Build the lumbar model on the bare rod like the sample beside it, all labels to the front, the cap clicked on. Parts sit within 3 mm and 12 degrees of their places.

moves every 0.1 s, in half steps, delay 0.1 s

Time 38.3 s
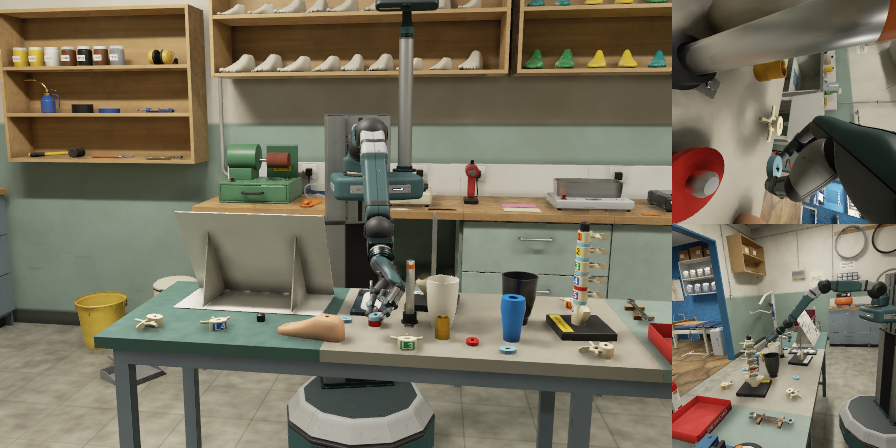C510 R529620614453578458566500425015t515525625i515566625m506544565e530519722

R591428507502486501500t500504499i500496499
R606446507495480505500m500500502
R614458508492476506500
R615464512494478507500
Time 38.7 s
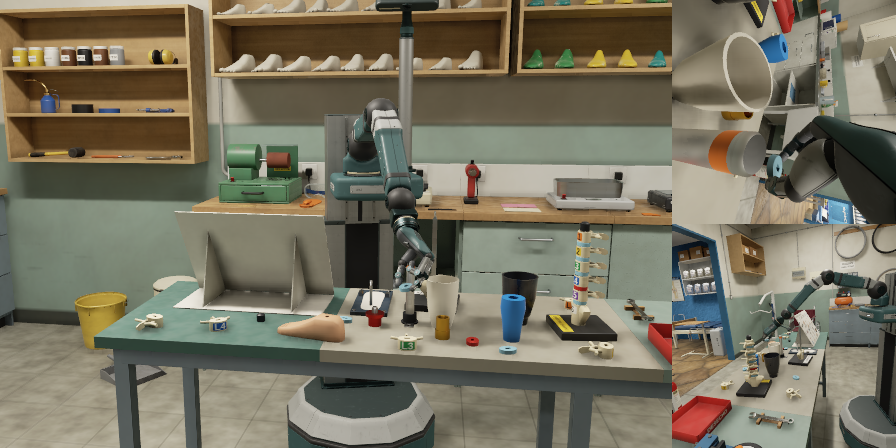C510 R552603615459578453575500433015t515525624i515566625m506544568e541505726

R615468520499482502500m500500501
R613474532505486497500
R608484552505488495500m500500501
R598494572505486495500
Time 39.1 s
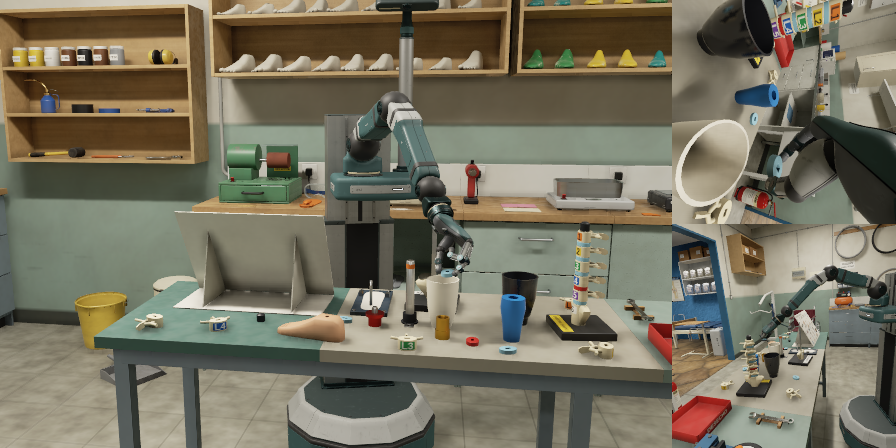C510 R573597619464578448582500443015t515525624i515566625m506543569e548502729

R585502589498482501500
R571510599488476505500
R558522608483474508500
R547536611481474509500
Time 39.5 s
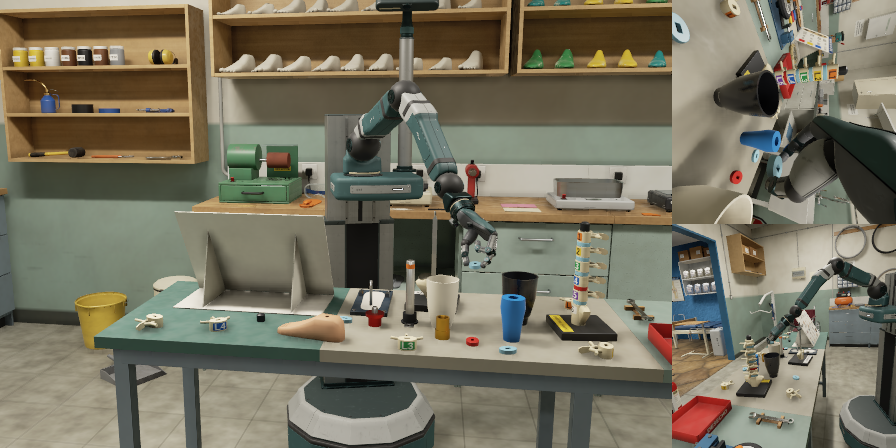C510 R592597637471576442589500455015t515525624i515566625m506543569e556493736

R542554601486478506500
R540570584493482502500
R542584564502488501500
R542590549509494498500
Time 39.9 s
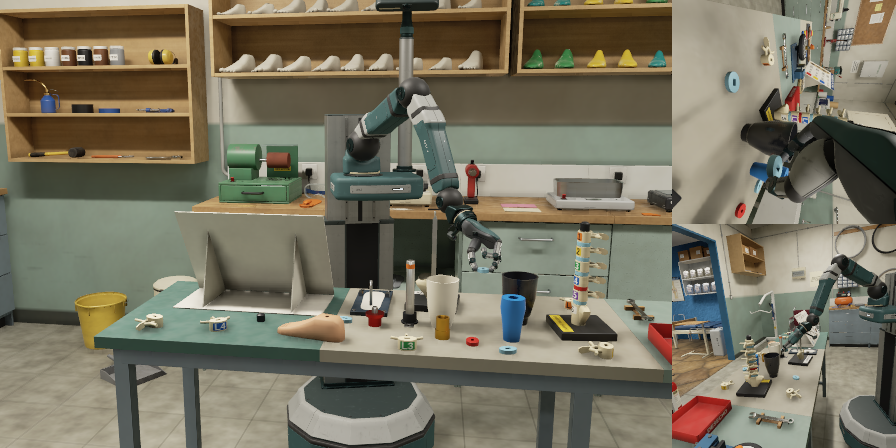C510 R603610660479568430596500472015t515525624i515566625m506543569e565496739

R541590539512498495500
R539586532512498495500
R526570520509498498500
R512550510506500500500
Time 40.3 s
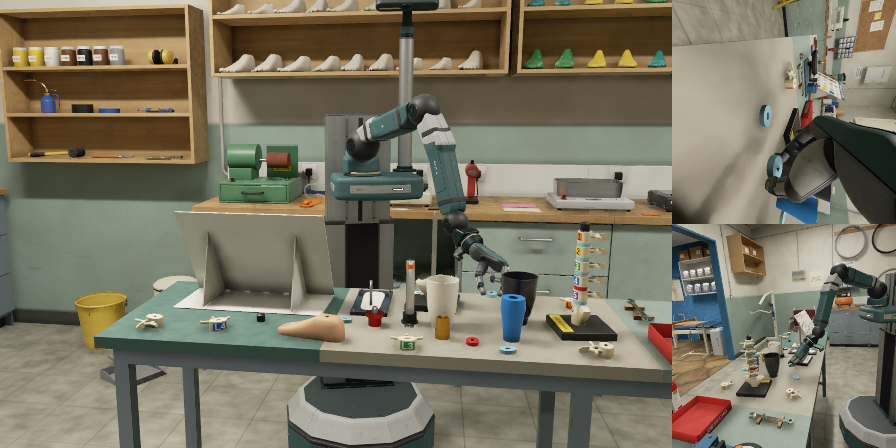C510 R610628668482573435596500474015t515525624i515566625m506543569e571506738

R505528504509506496500
R502512501516510494500
R501502496526520491500
R502498494535530487500
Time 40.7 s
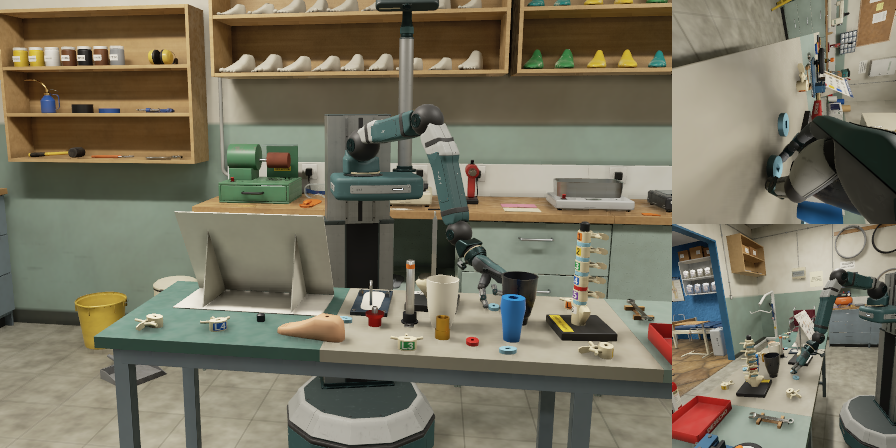C510 R612635669481580443595500468015t514525624i515566625m506543569e572511737

R500498492538536484500
R500500492535540481500
R498500493531542478500
R495500495529542477500
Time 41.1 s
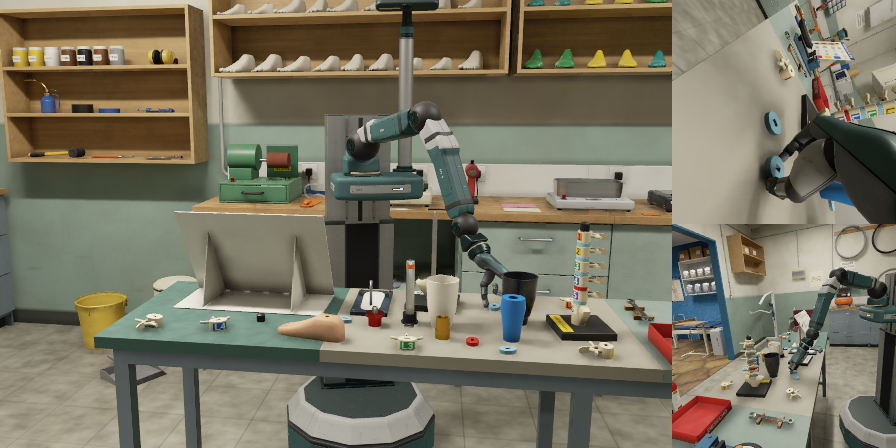C510 R612635668482594472582499443015t514525624i515566625m506543569e570510736

R495502495527544477500
R495502495524546476500
R495502495520546474500
R493502496518546474500
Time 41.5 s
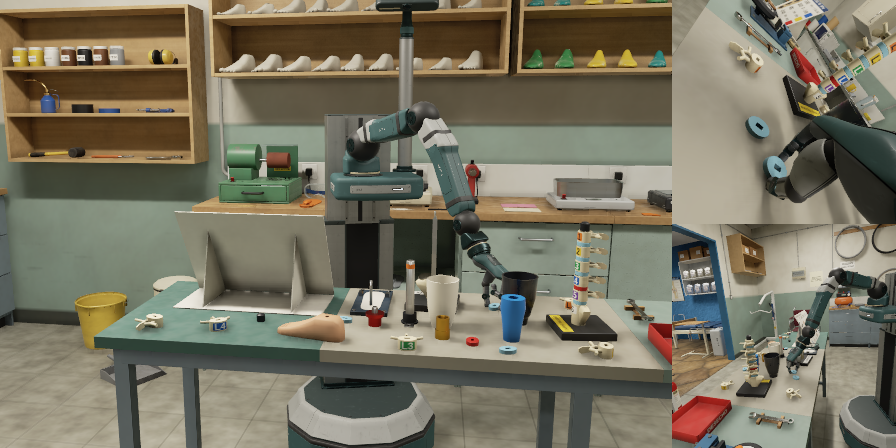C510 R612635668492599494562500422015t514525624i515566625m506543569e569510735

R492502498515546471500
R492502498513546468500
R492502498509544467500
R492504500507544467500
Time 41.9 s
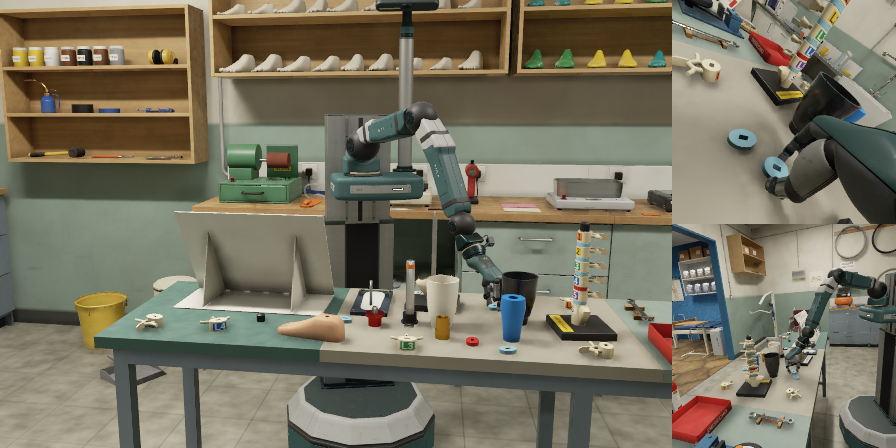C510 R612635668517598505527500404015t514525624i515566625m506543569e567510734

R491504502504542464500
R493506502503542461500
R493508504499538458500
R493508504496536457500
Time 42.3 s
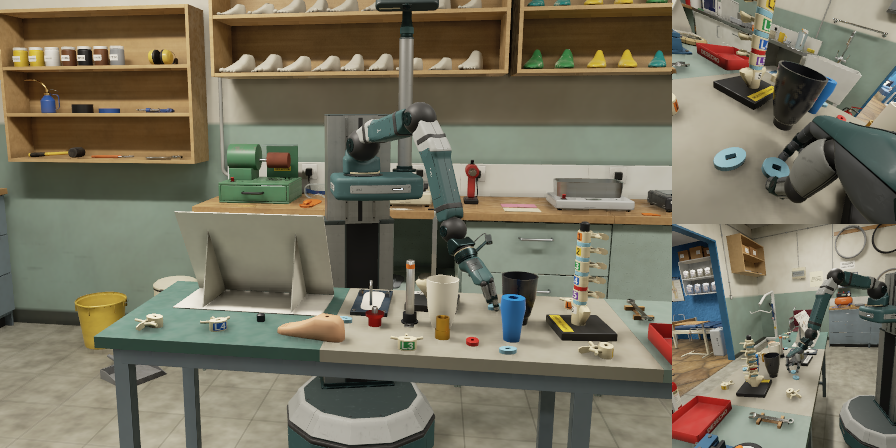C510 R611635668545589498496500400014t515525624i515566625m506543569e566511733

R493510504492532454500
R493508504490528455500
R495502505490522462500
R495490503492514471500
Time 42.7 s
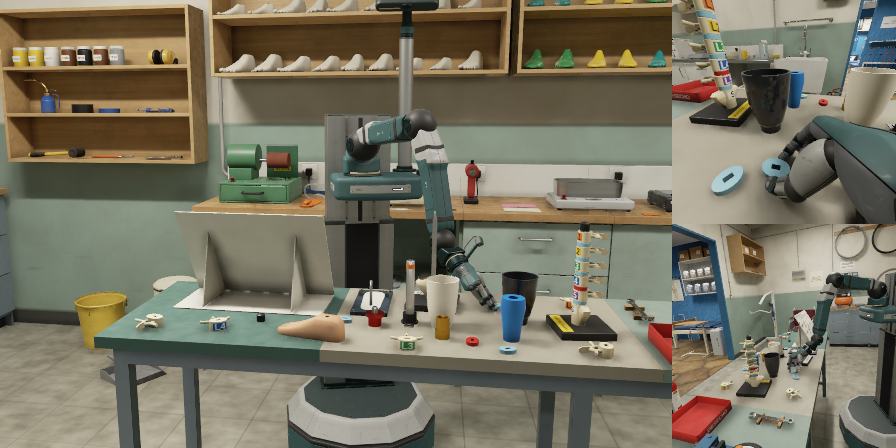C510 R611635668567572483475500403014t515525624i515566625m506543569e566516732

R498462501494508484500
R496430501
R491402502
R487388502
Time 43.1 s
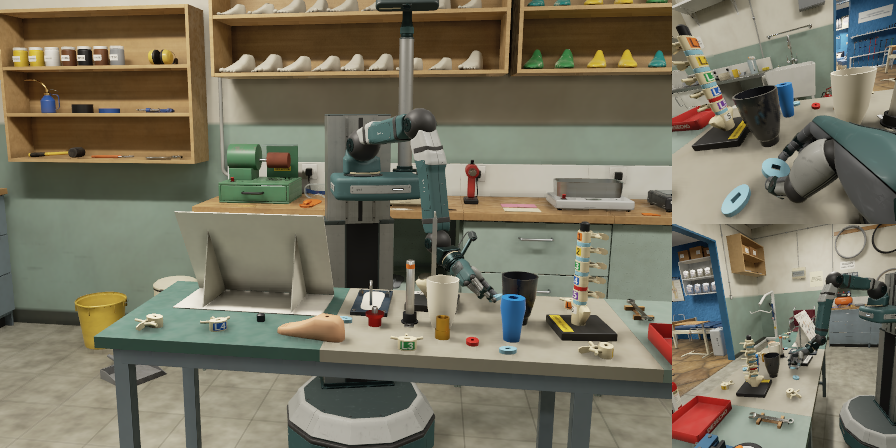C510 R610627668575562475468500405015t515525624i515566625m506543569e566513732

R487380502499500502500
R487378502501500502500
R487378502501502502500
R484380504
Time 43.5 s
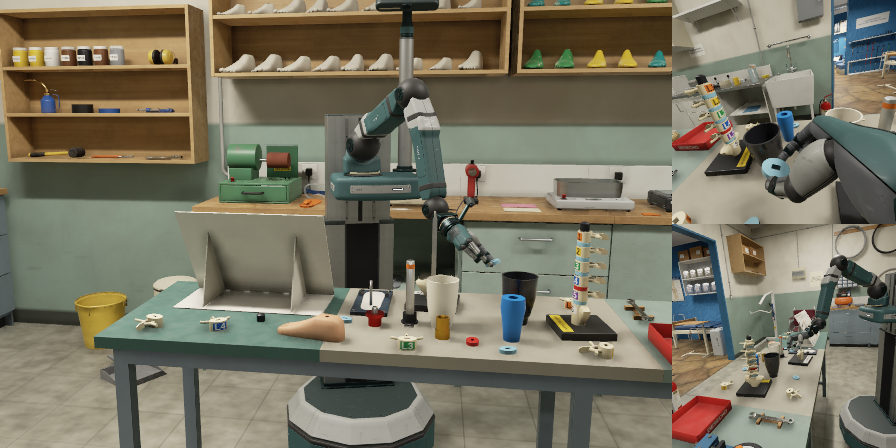C510 R607601669574563474467500406015t515525624i515566625m506543569e560490741

R484380504
R480380503501502502500
R463388506503504505500
R441402510502506507500
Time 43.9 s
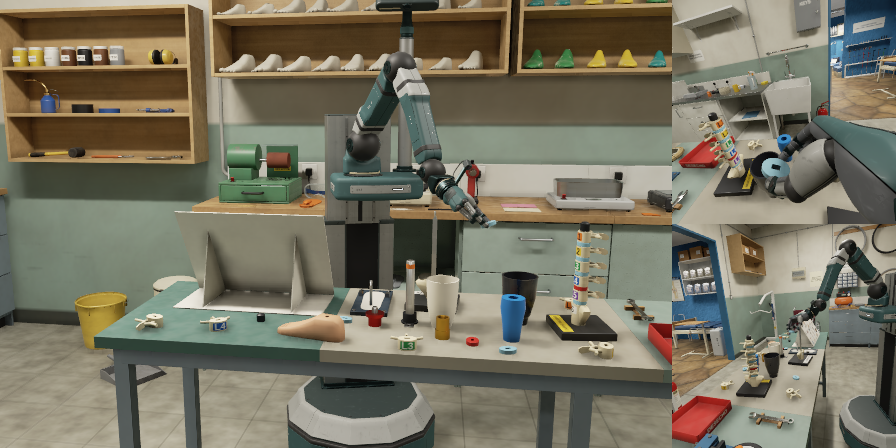C510 R603575669572564474466500406015t515525624i515566625m506543569e552470755

R415434513504510509500
R396468514505512510500
R388498514505514512500
R392516515505514512500
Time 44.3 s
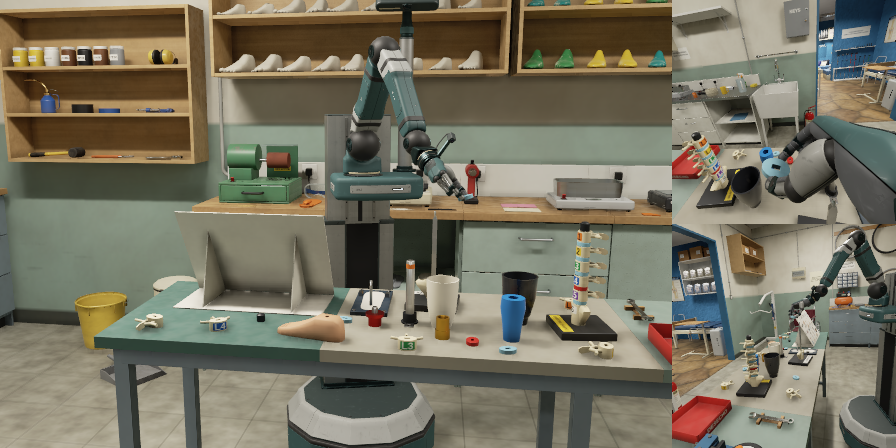C510 R582560673565570470458500409015t515525624i515566625m506543569e539457769

R411524512505512510500
R436526507505508505500
R466518501501506502500
R488506499
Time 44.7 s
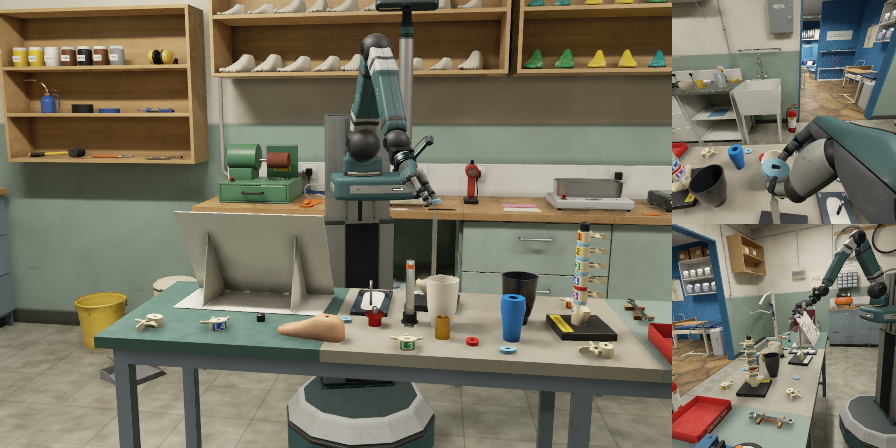C510 R565564675559574467451500413015t515525624i515566625m506543569e535457770

R496500499499500502500
hold
hold
hold
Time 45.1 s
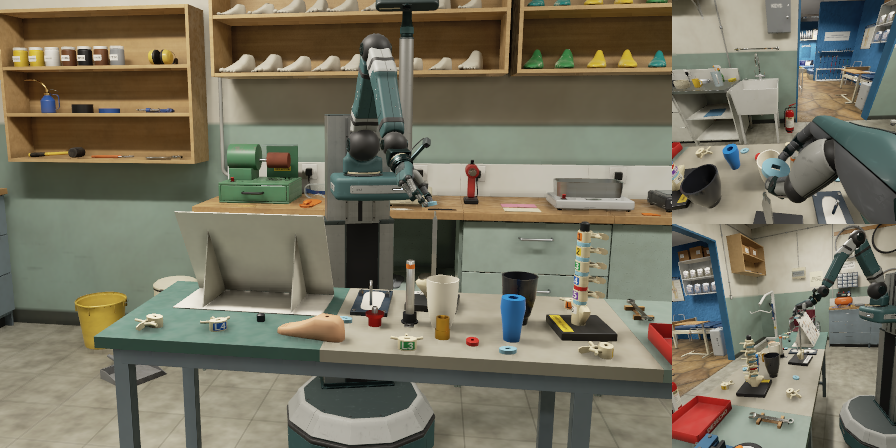C510 R565565675558574467451500413015t515525624i515566625m506543569e535457769

hold
R512500510507490512500
R524500517512478524500
R527506516510476524500
R520512512508482517500
